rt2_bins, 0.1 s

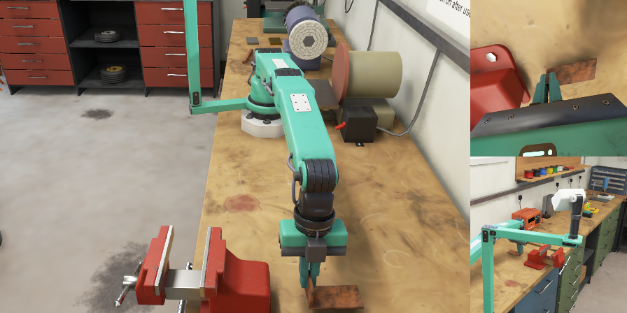R 686 -140 50, 11 -2 -99, 22 98 0, 5. Camera 1157 -397 647, -82 20 -53, 24 97 0

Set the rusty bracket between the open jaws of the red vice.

0 126 124 138 128 119 113 255
